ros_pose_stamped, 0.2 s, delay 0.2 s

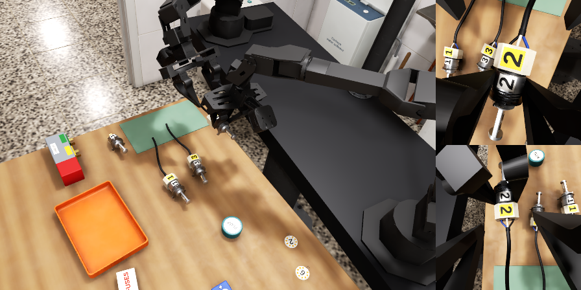R 390 31 174, -16 63 -76, 96 28 3, 52. L 375 87 136, 20 -14 -97, -97 -13 -18, 27. Camera 688 593 752, -34 -55 -76, -89 44 8
right_pose: {position: {x: 0.3896, y: 0.0306, z: 0.1744}, orientation: {x: -0.560, y: -0.752, z: -0.221, w: 0.268}}
right_gripper: {position: 0.0520}
left_pose: {position: {x: 0.3747, y: 0.0870, z: 0.1359}, orientation: {x: -0.741, y: 0.660, z: -0.122, w: 0.014}}
left_gripper: {position: 0.0268}

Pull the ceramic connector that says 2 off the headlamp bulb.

right_pose: {position: {x: 0.3898, y: 0.0314, z: 0.1682}, orientation: {x: -0.566, y: -0.747, z: -0.221, w: 0.270}}
right_gripper: {position: 0.0480}
left_pose: {position: {x: 0.3750, y: 0.0867, z: 0.1359}, orientation: {x: -0.741, y: 0.660, z: -0.122, w: 0.015}}
left_gripper: {position: 0.0220}
